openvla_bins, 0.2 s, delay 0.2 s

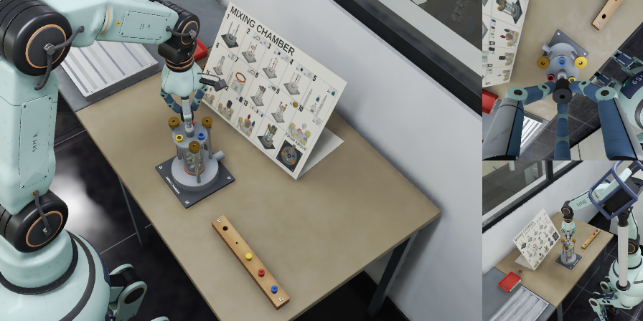R -127 -116 1300, 1 59 81, -77 51 -37, 25, tips 0 -21 146, 18 10 146, -18 10 146. Base. Camera 1235, -1 -59 -81

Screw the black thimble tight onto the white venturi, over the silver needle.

129 131 133 128 128 128 17 128 128 128 128 128 128 128 128 128 128 128 128
